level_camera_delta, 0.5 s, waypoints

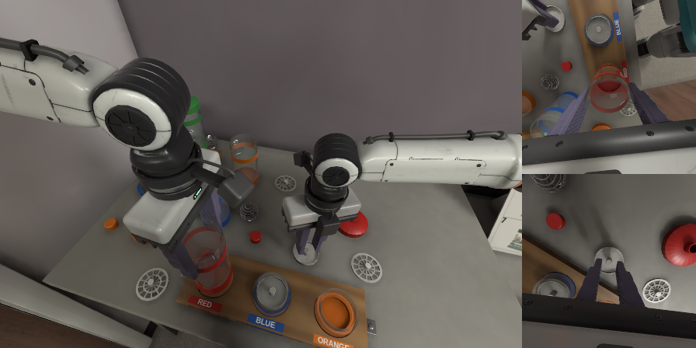R 107 468 236, 0 100 0, 98 0 21, 28. L -98 351 174, 0 100 0, -32 0 -95, 75. Base. Head 3 45. Camera 512, 0 71 70, 100 0 0

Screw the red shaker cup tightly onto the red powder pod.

R500500501500500500500 L499509500500628500488 B500500500
